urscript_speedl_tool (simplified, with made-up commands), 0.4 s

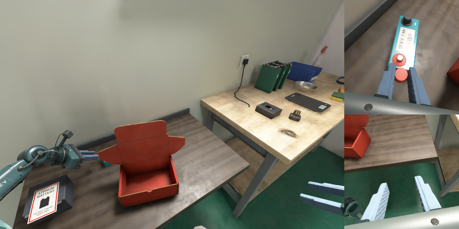R 361 385 185, -43 66 61, 81 -1 58, 45. L -350 527 417, 46 69 56, 77 1 -64, 21. Base. Head 10 36. Camera 616, 0 59 81, 100 0 0

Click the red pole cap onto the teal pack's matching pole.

right: speedl(in_tool([0.000, 0.000, 0.000, 0.00, 0.00, 0.00]), a=5)
right: rq_move(150)
left: speedl(in_tool([0.032, -0.007, 0.047, 0.00, 0.01, 0.00]), a=5)
left: rq_move(255)
set_base([0.000, 0.000, 0.000])
set_head([0.00, 0.00])
